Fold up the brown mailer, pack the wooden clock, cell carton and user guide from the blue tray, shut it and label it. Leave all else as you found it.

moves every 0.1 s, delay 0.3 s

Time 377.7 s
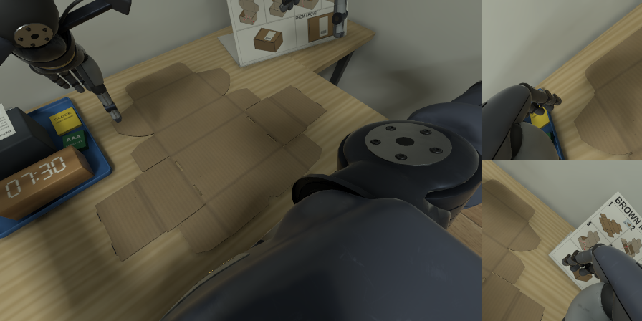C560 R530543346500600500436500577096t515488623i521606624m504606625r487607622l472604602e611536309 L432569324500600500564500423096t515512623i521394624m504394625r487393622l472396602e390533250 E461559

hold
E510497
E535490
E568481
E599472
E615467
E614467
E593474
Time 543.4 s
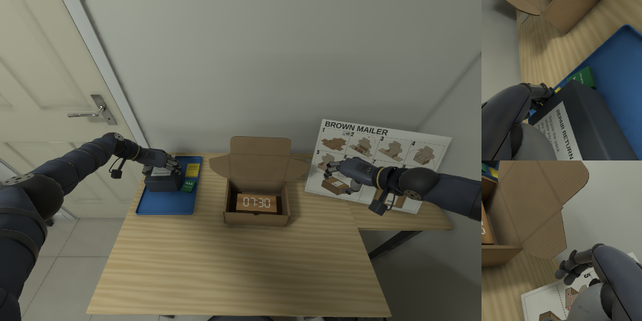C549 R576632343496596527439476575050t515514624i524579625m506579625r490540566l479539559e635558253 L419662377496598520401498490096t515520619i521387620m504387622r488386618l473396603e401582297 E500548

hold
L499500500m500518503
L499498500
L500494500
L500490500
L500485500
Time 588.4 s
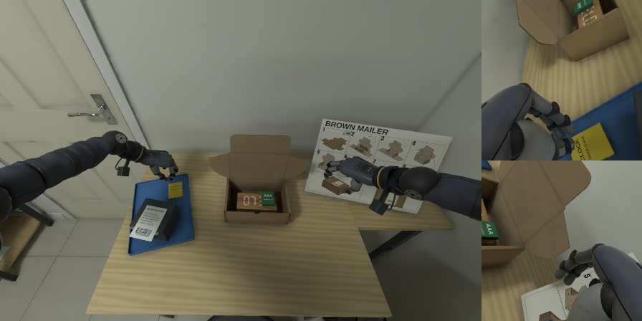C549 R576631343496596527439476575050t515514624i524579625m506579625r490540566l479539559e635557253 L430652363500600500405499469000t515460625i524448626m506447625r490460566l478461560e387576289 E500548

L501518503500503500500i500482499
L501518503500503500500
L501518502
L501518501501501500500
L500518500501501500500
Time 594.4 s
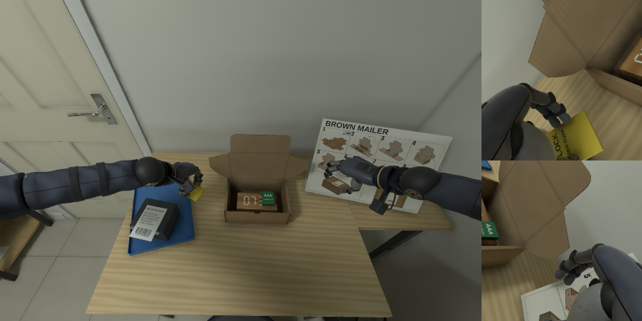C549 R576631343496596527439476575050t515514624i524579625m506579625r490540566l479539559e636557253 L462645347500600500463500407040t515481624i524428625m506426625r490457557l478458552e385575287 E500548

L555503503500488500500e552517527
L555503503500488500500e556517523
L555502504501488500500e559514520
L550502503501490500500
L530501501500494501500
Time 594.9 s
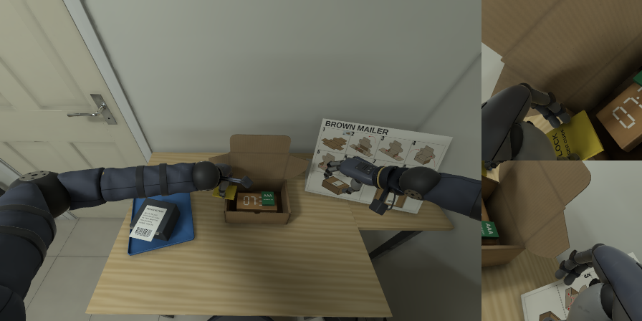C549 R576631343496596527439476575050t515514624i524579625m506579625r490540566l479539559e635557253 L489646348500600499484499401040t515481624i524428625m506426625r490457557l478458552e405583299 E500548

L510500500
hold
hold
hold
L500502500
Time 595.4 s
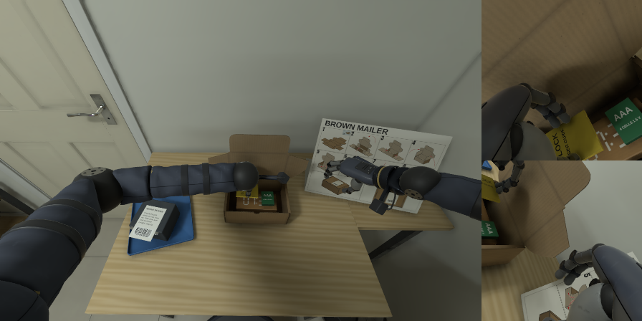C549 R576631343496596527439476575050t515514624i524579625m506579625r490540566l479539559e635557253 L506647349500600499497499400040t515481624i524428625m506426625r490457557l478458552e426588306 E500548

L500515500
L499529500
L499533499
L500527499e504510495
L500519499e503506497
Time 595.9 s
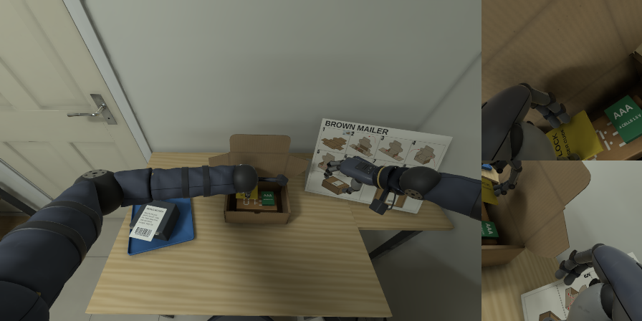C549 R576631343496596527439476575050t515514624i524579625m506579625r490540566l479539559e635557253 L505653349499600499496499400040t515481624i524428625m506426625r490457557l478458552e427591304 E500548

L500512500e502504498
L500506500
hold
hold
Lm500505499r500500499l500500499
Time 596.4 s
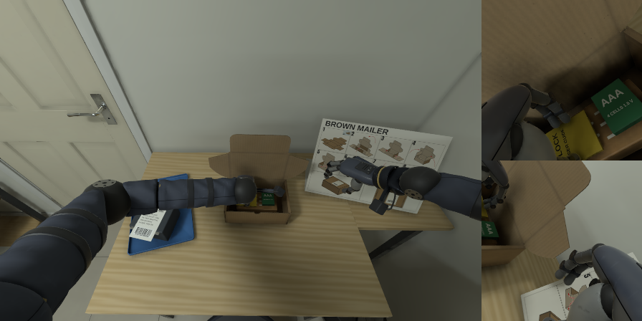C549 R576631343496596527439476575050t515514624i524579625m506579625r490540566l479539559e635557253 L505663349500600499496499400040t515481624i524428625m506426625r490457557l478458552e428594303 E500548

Lt500495499i500500499m500502499r500501501l501501501
Lt500502500i500493500m500496500r500502504l501502503
Lt500508500i500489500m500492500r500502505l501503506
Lt500510500m500491500r500501504l500501506
L500500500t500507500i500494500m500494500
Li500498500r500500502l500500503
Lr500500502
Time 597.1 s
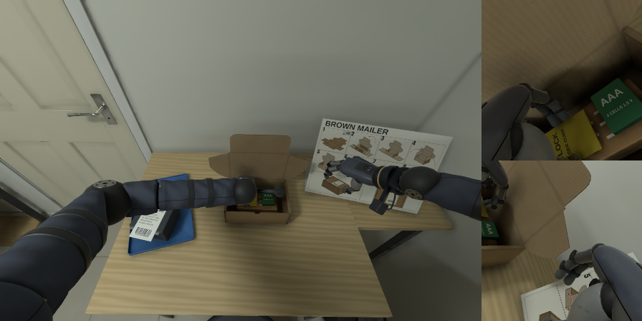C549 R576631343496596527439476575050t515514624i524579625m506579625r490540566l479539559e635557253 L505663349500600500496500400050t515485624i524420625m506420625r490459561l479461556e429594303 E500548

Lr500500502
Lr500500502
L500499500r500500502
L500495500
L500489500
L499486500
L500487500
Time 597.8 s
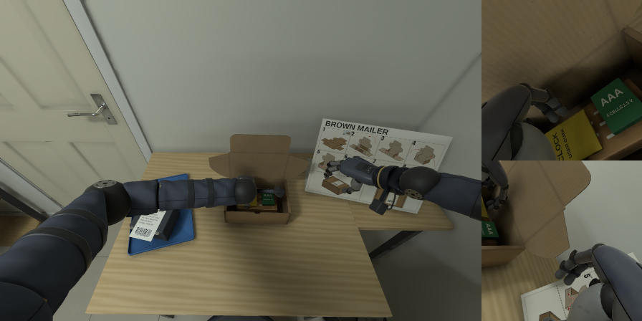C549 R576631343496596527439476575050t515514624i524579625m506579625r490540566l479539559e635557253 L505663349500600500496500400059t515490624i524417625m506416625r490459565l478461560e429594303 E500548

L500492500
hold
hold
hold
L492481499501501499500
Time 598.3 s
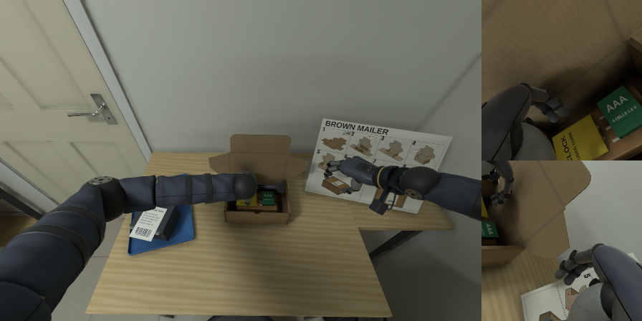C549 R576631343496596527439476575050t515514624i524579625m506579625r490540566l479539559e635557253 L505657349500600500496500400059t515490624i524417625m506416625r490459566l478461560e428592304 E500548

L481464498503503499500e473480503
L465470497505504499500
L451487496506505499500
L444496495507506499500
L444498495507507499500e444488472
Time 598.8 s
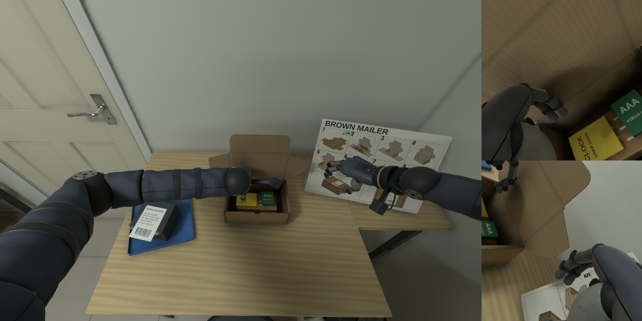C549 R576631343496596527439476575050t515514624i524579625m506579625r490540566l479539559e635557253 L498647349501600504493504400059t515490624i524417625m506416625r490459566l478461560e417587303 E500548

L445499495507507499500e447485469
L445498495507507499500e450485464
L446498495509508498500e452486458
L449498495511509497500
L460498494512511496500
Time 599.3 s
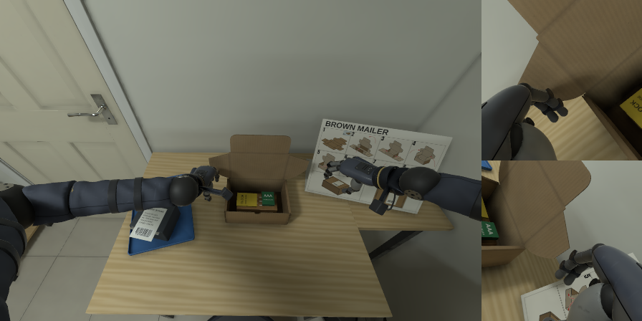C549 R576631343496596527439476575050t515514624i524579625m506579625r490540566l479539559e636557253 L471645347504599516482516403059t515490624i524417625m506416625r490459566l478461560e393582292 E500548

L473498494513513495500
L482499494513513495500
L486499494512512495500
L492500496508508497500
hold
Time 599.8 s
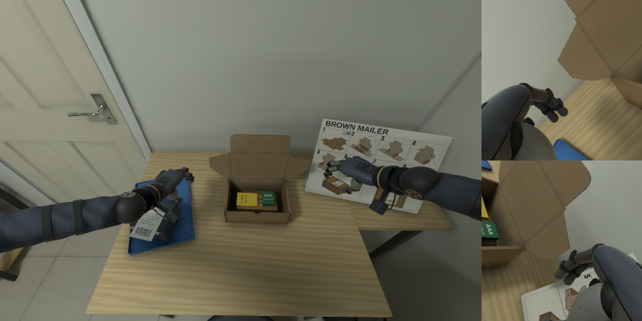C549 R576631343496596527439476575050t515514624i524579625m506579625r490540566l479539559e636557253 L451644345515592535466538414059t515490624i524417625m506416625r490459566l478461560e373577269 E500548

hold
hold
hold
hold
Lt505497501i500496500
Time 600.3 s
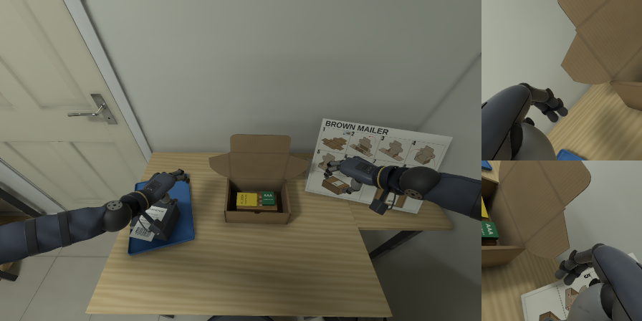C549 R576631343496596527439476575050t515514624i524579625m506579625r490540566l479539559e635557253 L448643344522588542459547422059t515490624i524417625m506416625r490459566l478461560e369578261 E500548

Lt529483499i501484498m500489502r500501507l500500501
Lt550459487i502459488m500464499r498493532l500500514
Lt549438469i502454481m499444486r494453553l492477540
Lt521430456i502461476m498446476r491409533l482434536
Lt490443462r493408501l481420510
Lt484468478i500490490r499445482l485441486
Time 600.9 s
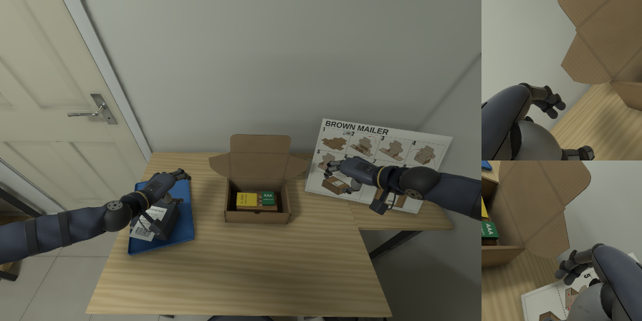C549 R576631343496596527439476575050t515514624i524579625m506579625r490540566l479539559e636557253 L448644344522588542459547422060t544474623i525398623m506402627r491461577l479462563e370578261 E500548

Lt492488490i500495495m500496496l497476484
Lt494495497m500498498r501491492l501492493
Rt504502501i500504500m500501500 Lt496498500
Rt528516499i501520498m500511502r500499505l500500501
Rt549539487i502540491m500535500r498509534l499500516 Lt498499500r500498497l500499499
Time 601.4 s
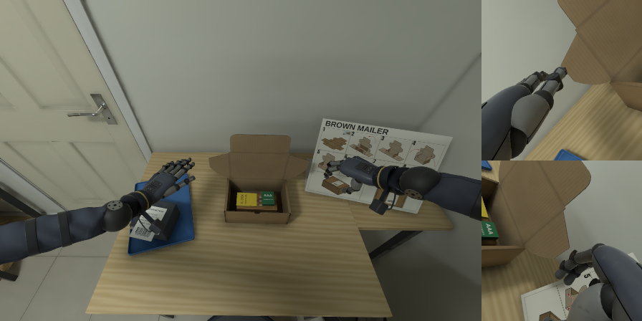C549 R576631343496596527439476575050t515514624i524579625m506579625r490540566l479539559e636557253 L448643344522588542459547422031t560398574i527357597m504348603r482361603l459380587e370578261 E500548

Rt549559469i503553476m499556489r494550554l492522541 Lt501500499l500499498
Rt521567456i502542475m498558477r493595532l482565536
Rt493555461m498538477r494595496l481580509 Lr500499498
Rt485531478i500509491l487559486 Lt499500500r500499498l500499499
Rt492512491m500505494l498522487 Lr500498497l499499498
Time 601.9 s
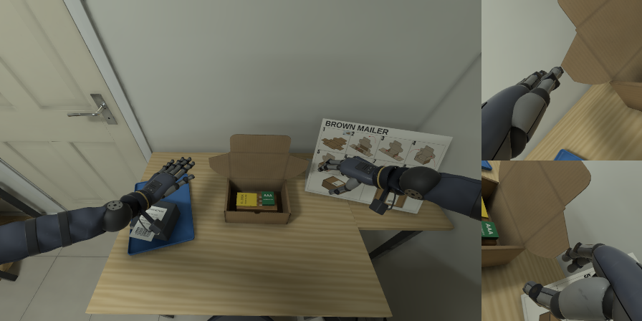C549 R576631343496596527439476575052t571560605i526628611m506626622r487565615l477548591e635557253 L448643344521588542459547422030t556396574i527356597m504347602r482356599l460377585e370578261 E500548

Rt493504499r500505495l501507493 Lr500497497
R491493497501501502500m500501499
R474482492503502507500t496502500l500503497 L501500500
R462474489505502510500 L501500500500499500500r500498497
R458472488506502511500t500500499 Lr500499499
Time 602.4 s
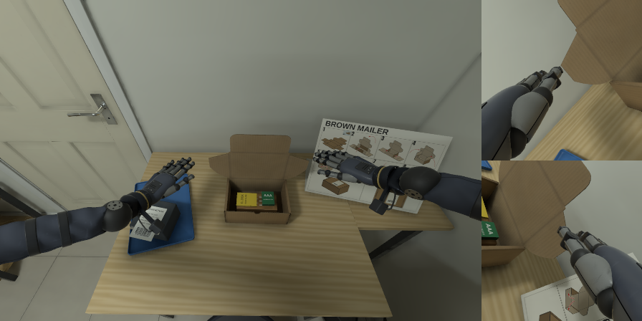C549 R576631343495596527439476575030t558603575i527643597m505653602r482645598l460621587e636558253 L448643344521588542459547422030t556396574i527356597m504347602r483356599l460379587e370578261 E500548

R457473490506502511500t501500500 Lr500501500
R455475494505502510500t499500500
R454479501503502508500t499500500l500500499
R452484508502501505500t499500500
R451488514501501503500l500500499e481518543
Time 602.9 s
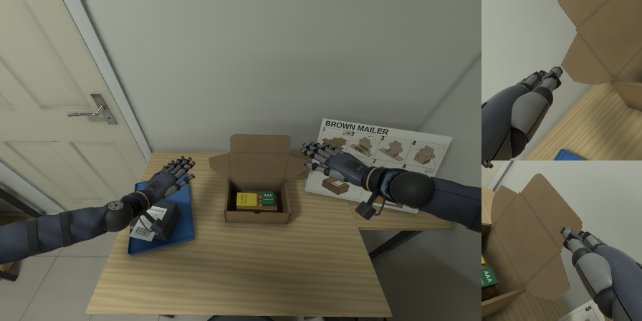C549 R555617338480591536448459574030t556604574i527643597m505653602r482645597l460623585e635562253 L448644344521588542460547421030t556396574i527356597m504347602r483355597l460379588e370578261 E500548

R451490518e474515549
R458493525501500500500l500500501e473511546
R468499533
R481507534
R493515528 L500499500
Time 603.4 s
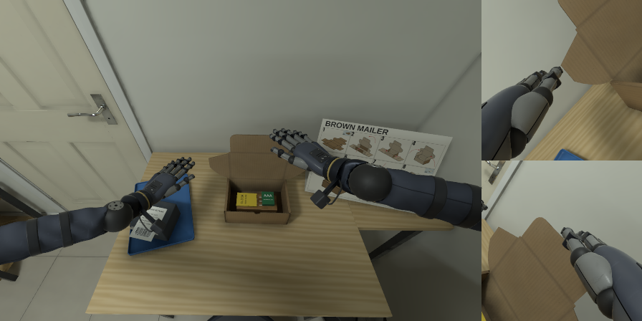C549 R531610343474589539452453575030t555604574i527643597m505653602r482645597l460623585e627569270 L448644344521588542460547421030t556396574i527356597m504347602r483356597l460379588e370579261 E500548

R500520514l500500499
R501520499
R500515486l500500499
R500509478
R500509477
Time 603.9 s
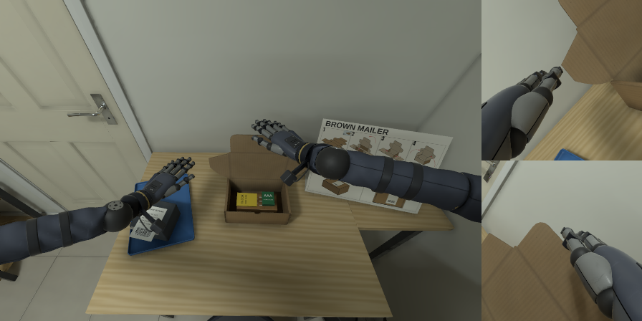C549 R522615357475589539452453574030t555604574i527643597m505653602r482645597l460623586e617574283 L448644344521588542460547421030t556396574i527356597m504347602r483356597l460379587e370578261 E500548

R500514479
R500520483
R500526487i501497504e500511493
R500533491i500494508l500501500
R501540495i500492510m500497504l500499502
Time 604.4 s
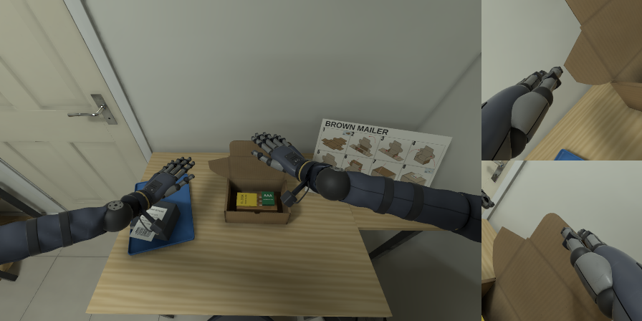C549 R521622347474587541452451573032t555604574i527648591m505654601r482645597l460623584e619582277 L448643344521588542460547421030t556396574i527356597m504347602r483356597l460379587e370578261 E500548

R501542500i500492511m500496505r500497503l500497504
R500533501
R500529498i499494507m499500500
R501528498m500500499
R501524500
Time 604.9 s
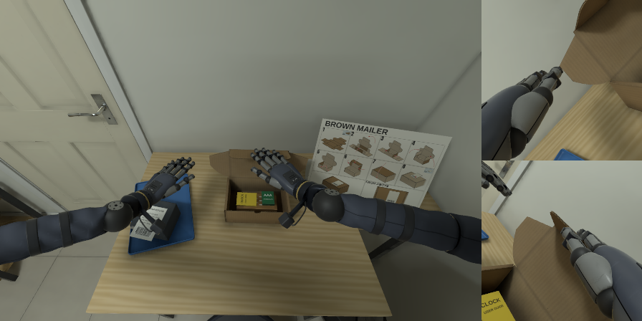C549 R521635343474587541452451573030t555604574i528645595m505653603r483644598l460623585e618590272 L448644344521588542460547421030t556396574i527356597m504347602r483356597l460378587e370578261 E500548

Ri500500499r500499502
Ri500503496r500497504
R500505501i500504496m499498502r500496506
R500504500i500503497m499498503
Rm499496505r500494507
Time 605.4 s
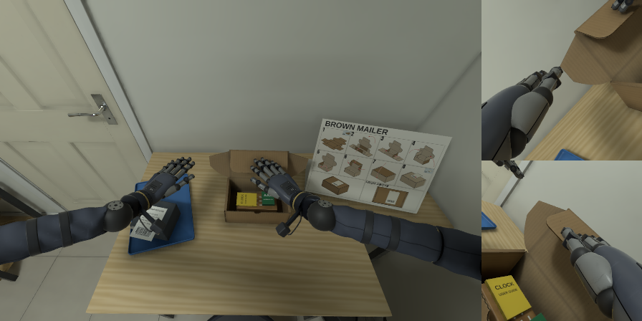C549 R521645343474587541452451573028t555604574i527640601m505655599r483649593l460623585e616595271 L448644344521588542460547421030t556396574i527356597m504347602r483356597l460378587e370578261 E500548

Rm499498503r500493508
Rm499498504
hold
Rm500498503r500494507l500500499
Rm500499501r500493507
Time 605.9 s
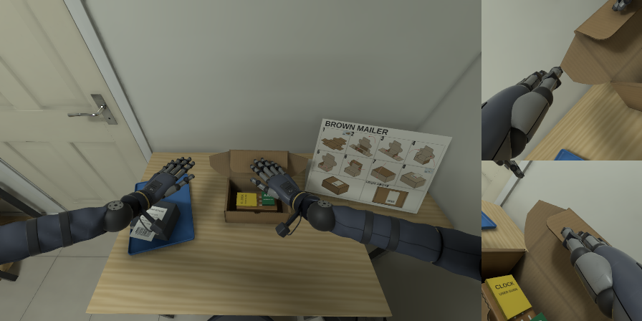C549 R521645343474587541452451573030t555604574i527643597m504654601r482647594l460622586e616595271 L448644344521588542460547421030t556396574i527356597m504347602r483356597l460378587e370578261 E500548

Rm500498502r500493508
Rm500499501
Rr500493508l500500501
hold
R501501498
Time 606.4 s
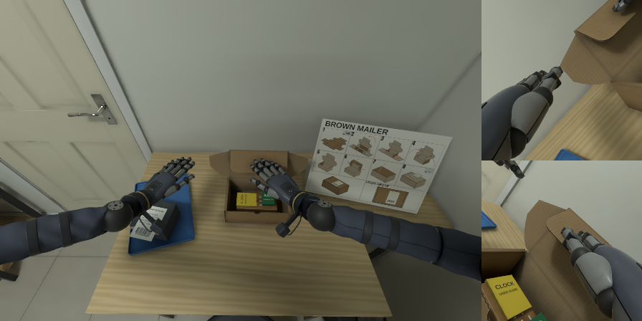C549 R521645343474587541452451573030t555604574i527643597m504653602r482646596l460622585e616595271 L448644344521588542460547421030t556396574i527356597m504347602r483356597l460378587e370578261 E500548

R506487486m500499500e511485498
R514473474498501500500r499493507l500500499e521476489
R529474471498505500500m500501499e526474477
R541483473498508500500r499496503
R549491477499510500500
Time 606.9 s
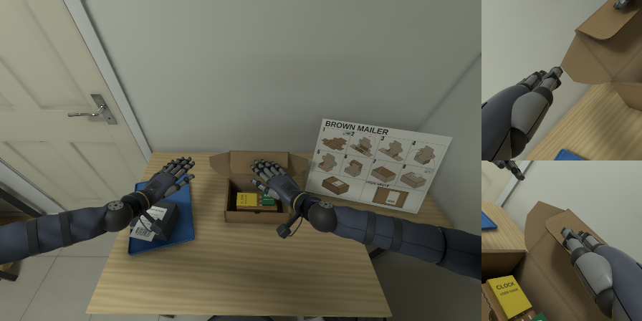C549 R523641339474588541452452573029t555604574i527643597m504652603r483642601l460622586e621590268 L448644344521588542460547421030t556396574i527356597m504347602r483356597l460378586e370578261 E500548

R551496482499509500500l500500501
R552504493500507500500r500499500
R551512504500504500500r500506494
R550518513r500507493
R548521519499501500500r500506494l500500499
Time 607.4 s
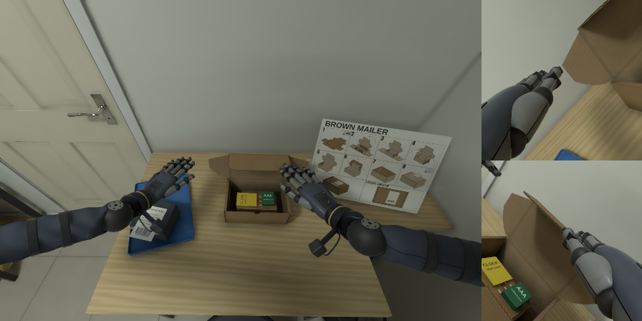C549 R543634327480588543462453580030t555604574i527643597m504654602r482637604l460623585e631579253 L448643344521588542460547421030t556396574i527356597m504347602r483356597l460378586e370578261 E500548

R544522524
R539522529r500501499e498507504 L501502503l500499498
R524519538e493517515 L507509521
R507516546l500500501e488524526 L514517539
R493512543 L520517540
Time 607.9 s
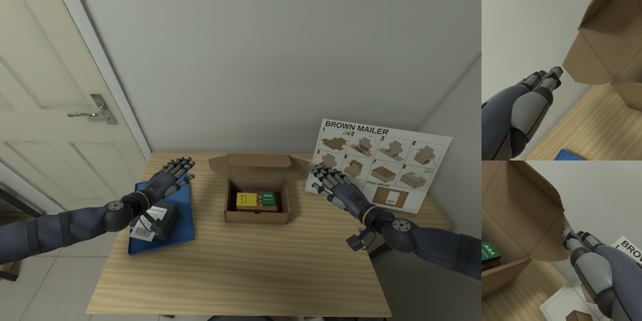C549 R569643334481588543466453581030t555604574i527643597m504654602r482644598l460622585e635572244 L448644344521588542460547421030t556396574i527356597m504347602r483356597l460377586e370578261 E500548

R487508533 L521513530l500498498
R489503516501500499500 L514506515
Rl500500499
Ll499498498
hold
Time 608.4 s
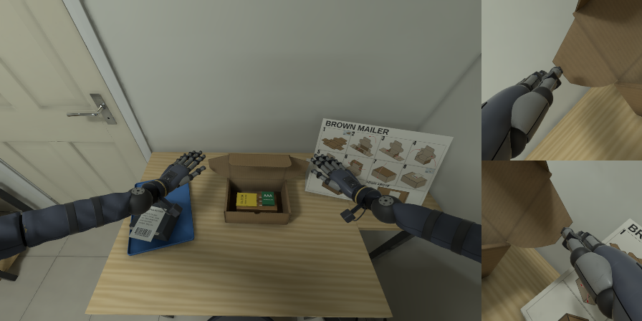C549 R572651355481588543466453581030t555604574i527643597m504654602r482645597l460622586e629581257 L456651359521588541460547421030t556396574i527356597m504347602r483355597l460378587e380586274 E500548

hold
hold
Rl500500501
L500500500
hold
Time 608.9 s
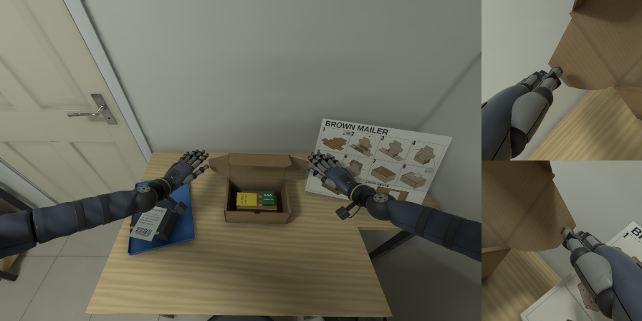C549 R572651356482588543465453581030t555604574i527643597m504654602r482645597l460622585e629582258 L457651360521588542460547421030t556396574i527356597m504347602r483355597l460377585e380586274 E500548

hold
hold
R492500496 L509500496
R484500491l500500499 L516500491e504500505
R485499485 L514500483
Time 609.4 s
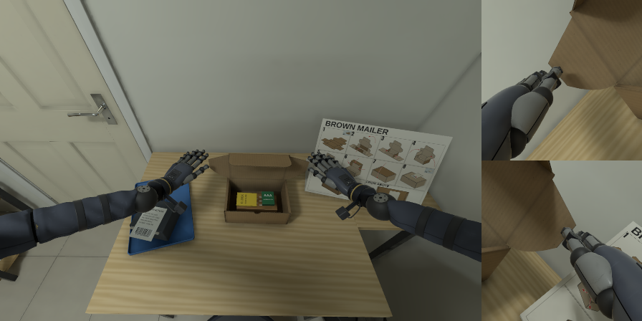C549 R572651356482588543465453581030t555604574i527643597m504654602r482645597l460623586e629582258 L457651360521588542460547421030t556396574i527356597m504347602r483355597l460377585e380587275 E500548

R491499479 L508499478
R489500475 L508499475
R485500475i504501499 L512499475
R481500479i504501499l500500501 L517500477
R479500483i505501499 L520500481
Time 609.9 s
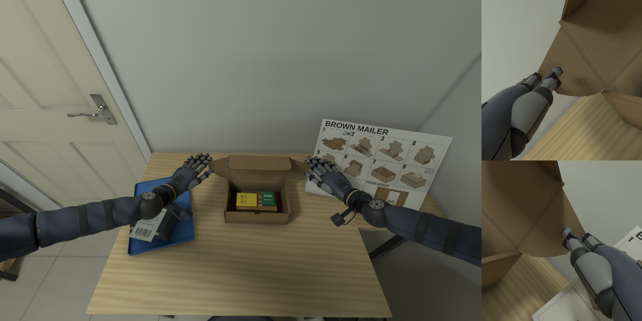C549 R567651349482588544466453581029t555604574i523643597m504654602r482645597l460622585e630581255 L462651353521588542461547421030t556396574i523357597m504347602r483355597l460377585e380588272 E500548

R478501485i506501499e498501505 L521500484i505500499
R477501486i506500499 L522500485i505500500
R476500490i505500499 L524500488i505500500e511507510
R477500493i503500499l500500499 L523500491
R484500496i503500500 L515499495
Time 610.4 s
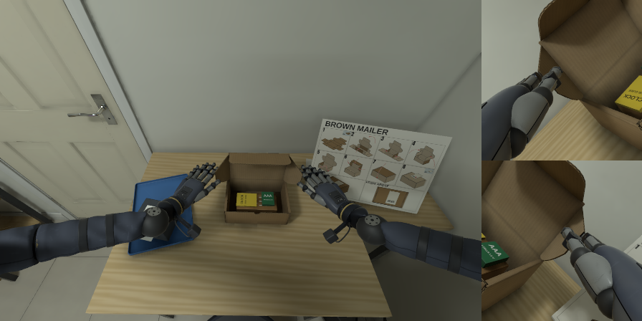C549 R557651339481588544466453581030t555604574i527644596m504654602r482645597l460623586e630582255 L471651342521588542461547421029t556396574i526357597m504347602r483355597l460377585e382592272 E500548

Ri503499501
hold
Li503499498
L501500500
Ri503500500l500500501
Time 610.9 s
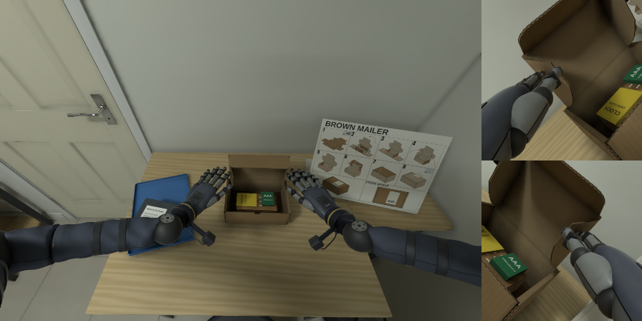C549 R549651336482588543466453581030t555604574i527643597m504654602r482645597l460622585e628584257 L478651339521588542461547421029t556396574i527357598m504347602r483355597l460377585e385594275 E500548

hold
hold
R518500504i502500501 L484499505
R536499510 L468499510500501500500i502499499
R544497514498498498500i501500500 L461499516500502500500
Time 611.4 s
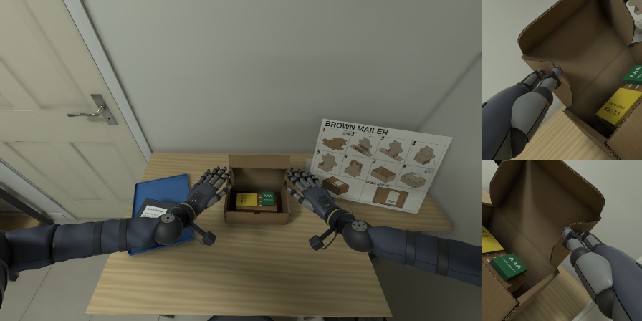C549 R549651336481588543466453581029t555604574i527643597m504654602r482645597l460623585e628584257 L478651339521588542461547421029t556396574i527357597m504347602r483355597l460377585e385594275 E500548

R541496516495495497500i499500500l500500499 L464500519500503500500i499500500
R533495514494493497500i498500499 L469499519500506500500i498500501
R524495509493493497500i498500500 L475499515500508500500
R519495505493492496500 L478499511500510500500i498501501
R519495507493491496500i499500500 L480499512500511500500i499500500
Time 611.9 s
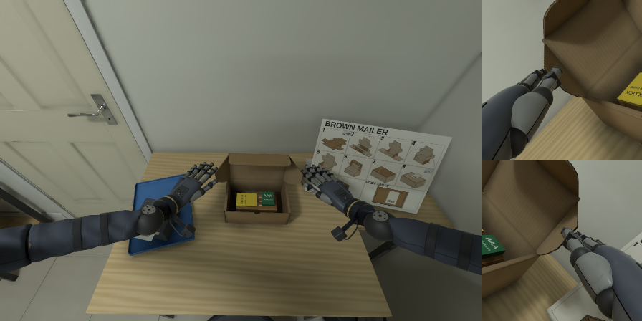C549 R567650343482591539460458581029t555604574i529642599m504654602r482645597l460622586e632575254 L462651346523588541458547423030t556396574i529356596m504347602r483355597l460377585e377587269 E500548

R521495511494489497500i499500500 L481499516500512500500i499500500
R521496517495487497500 L482500520500513500500
R519500526498485499500i500500499 L485500526500515500500
R513502534502483502500 L491499531499516500500e516511518
R502505534504482505500 L501499532499517500500e523511527
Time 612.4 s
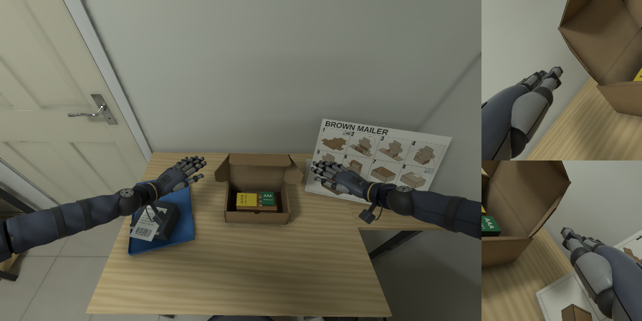C549 R578647347482595525444470577028t555604574i526640602m504654602r482645597l460623585e632562262 L451650354530588536443547433030t556396574i527356596m504347602r483355597l460377585e376585268 E500548

R489505531506483507500 L512500527500516500500
R470506524507486509500i501506493 L528500519500514500500
R458506515507490509500 L538501509500511500500
R470504507504495506500 L528500503500506500500
R490501501 L510499500
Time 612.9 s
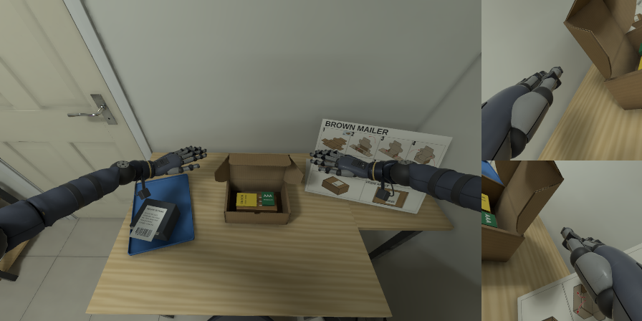C549 R579649363468592523426461554027t555604574i526637604m504654602r482645597l460623585e622573277 L452650368540588525426547452030t556396574i526356597m504347602r482355597l460377585e387590281 E500548

hold
L500500499
R500500500
hold
hold
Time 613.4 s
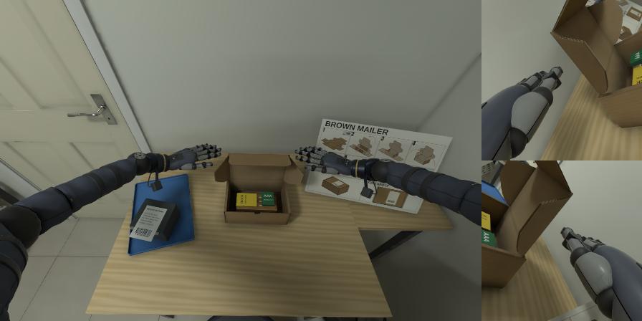C549 R568650366460588525425453547028t555604574i526640601m504654602r482645597l460623585e619577280 L461650370541588522422547458030t556396574i526356597m504347602r482355597l460377585e391591285 E500548

R500499499
hold
hold
Ri500503496
hold
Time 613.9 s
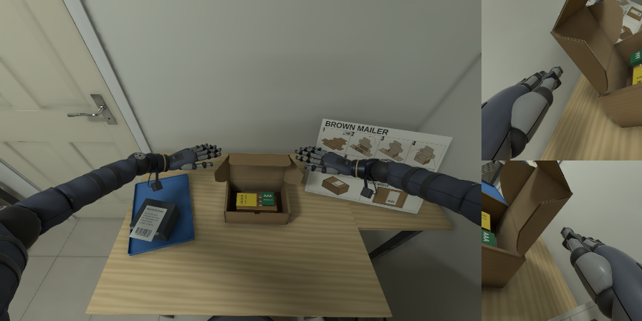C549 R568650366460588525425453547028t555604574i526640601m504654602r482645597l460623585e619577280 L461650370541588522422547458030t556396574i526356597m504347602r482355597l460377585e392591285 E500548

R495500500 L504500499
R488499499 L511500498
R482499498 L516500497
R482500498 L518499497
R481500498 L518499497
R482500498 L517500496
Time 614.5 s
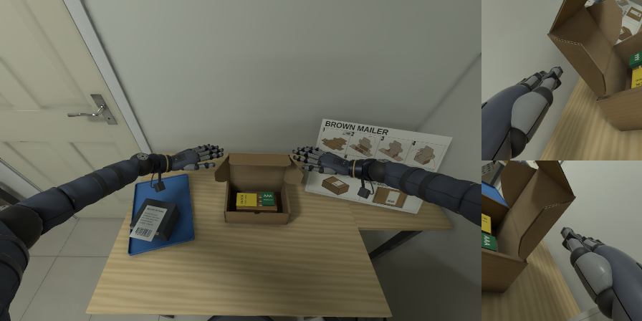C549 R564650365460588525425453547028t555604574i526640601m504654602r482645597l460623585e619577280 L465650369541588522422547458030t556396574i526356597m504347602r482355597l460377585e392591286 E500548

R482500497 L517500495
R481500496 L517499495
R484502492504499500500 L514501491504500500500t502500500
R490505485511499500500t501500500 L508505484511501499500t502500500
R495509480517500499500t501500500 L503510479516501499500t501500500
